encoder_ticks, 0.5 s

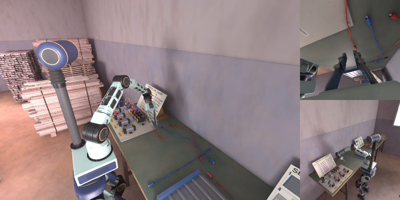R joints -39 51 -10 77 -19 76 -44, 510 164 109, -8 -57 -81, 99 -11 -1, 28. Torso joints 369. Base. Camera -15 -695 818, 45 78 -43, 86 -50 -2
1600,2631,1929,2925,1827,2916,1549,28,369,0,0,2048

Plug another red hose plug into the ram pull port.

1558,2758,1872,2865,1747,2945,1545,28,369,0,0,2048
